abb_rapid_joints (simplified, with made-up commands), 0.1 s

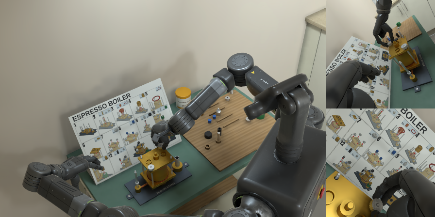R joints 94 32 -104 109 48 -83 102, 505 -114 153, 3 -1 -100, 95 -30 3, 15, tips 15 32 123, 25 63 125, 7 62 125, -10 43 56, -22 42 51. L joints 78 22 -45 30 103 -98 -88, 597 194 208, -4 -28 -96, 10 95 -28, 96, tips 15 12 123, 21 -106 124, 4 -106 125, -13 -107 122, -28 -104 102. Torso joints 293. Base. Camera -147 727 1281, 45 -60 -66, -83 -56 -6
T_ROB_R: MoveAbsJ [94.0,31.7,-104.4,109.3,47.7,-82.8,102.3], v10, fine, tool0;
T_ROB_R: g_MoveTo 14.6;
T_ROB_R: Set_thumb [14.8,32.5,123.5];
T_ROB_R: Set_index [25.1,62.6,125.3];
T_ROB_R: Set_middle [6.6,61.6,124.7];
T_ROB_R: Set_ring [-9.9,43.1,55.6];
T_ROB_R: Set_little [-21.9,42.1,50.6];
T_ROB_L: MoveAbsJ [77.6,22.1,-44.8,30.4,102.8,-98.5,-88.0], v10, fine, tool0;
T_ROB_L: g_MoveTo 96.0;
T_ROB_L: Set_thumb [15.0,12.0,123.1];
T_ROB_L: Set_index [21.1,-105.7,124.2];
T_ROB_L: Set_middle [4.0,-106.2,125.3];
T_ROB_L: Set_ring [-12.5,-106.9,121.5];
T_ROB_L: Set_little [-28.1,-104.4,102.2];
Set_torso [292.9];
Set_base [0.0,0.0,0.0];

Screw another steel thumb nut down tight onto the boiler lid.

T_ROB_R: MoveAbsJ [94.1,31.4,-104.3,109.2,47.8,-83.0,102.3], v20, fine, tool0;
T_ROB_R: g_MoveTo 0.0;
T_ROB_R: Set_thumb [22.6,59.5,112.5];
T_ROB_R: Set_index [20.5,43.4,117.3];
T_ROB_R: Set_middle [5.6,50.6,119.7];
T_ROB_R: Set_ring [-10.3,42.7,55.7];
T_ROB_R: Set_little [-21.3,41.3,51.2];
T_ROB_L: MoveAbsJ [77.5,22.2,-44.8,30.5,102.8,-98.5,-87.9], v10, fine, tool0;
Set_base [-0.1,-0.1,0.0];
